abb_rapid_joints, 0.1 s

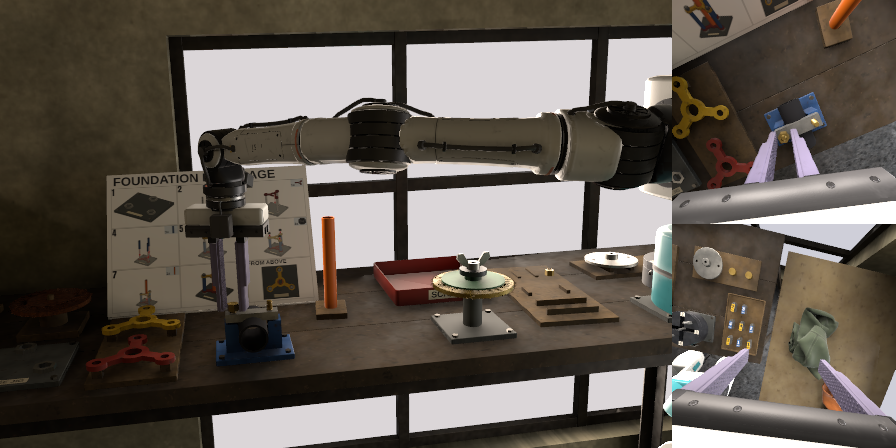R joints 6 122 6 95 124 -98 7, 347 -480 324, 0 0 -100, 0 -100 0, 128. L joints 106 76 -119 41 103 -84 124, 373 728 93, 0 0 -100, -34 -94 0, 25. Torso joints 337. Base. Camera -718 797 471, 95 -22 -22, -23 -97 -3
T_ROB_R: MoveAbsJ [6.1,122.4,5.6,95.2,123.6,-97.9,7.5], vmax, fine, tool0;
T_ROB_R: g_MoveTo 128.0;
T_ROB_L: MoveAbsJ [106.1,75.6,-119.2,41.3,102.8,-84.2,124.2], vmax, fine, tool0;
T_ROB_L: g_MoveTo 25.2;
Set_torso [336.6];
Set_base [0.0,0.0,0.0];

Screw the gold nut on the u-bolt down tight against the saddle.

T_ROB_R: MoveAbsJ [6.1,122.3,5.5,95.3,123.5,-97.8,7.6], vmax, fine, tool0;
T_ROB_L: MoveAbsJ [107.4,75.4,-121.8,41.2,104.2,-83.6,145.8], vmax, fine, tool0;
T_ROB_L: g_MoveTo 0.2;
Set_torso [337.5];
